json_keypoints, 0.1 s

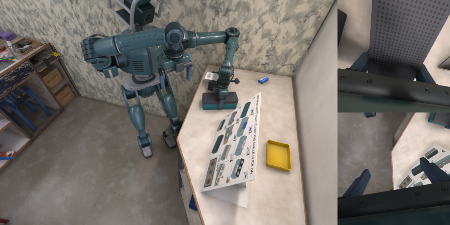R 416 28 336, 0 0 -100, 0 100 0, 110. L 362 336 35, 0 -1 -100, 91 -41 0, 80. Base. Camera 987 -227 830, -63 23 -74, 40 91 -6
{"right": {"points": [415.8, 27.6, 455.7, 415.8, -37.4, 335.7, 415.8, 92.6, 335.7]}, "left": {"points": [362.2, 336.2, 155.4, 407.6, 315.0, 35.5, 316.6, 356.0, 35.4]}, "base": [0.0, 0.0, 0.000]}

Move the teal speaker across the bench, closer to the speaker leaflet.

{"right": {"points": [415.7, 27.4, 456.1, 415.7, -37.5, 336.1, 415.7, 92.5, 336.2]}, "left": {"points": [361.5, 335.7, 154.4, 412.1, 312.1, 34.4, 310.2, 358.1, 34.5]}, "base": [0.1, -0.1, 0.000]}
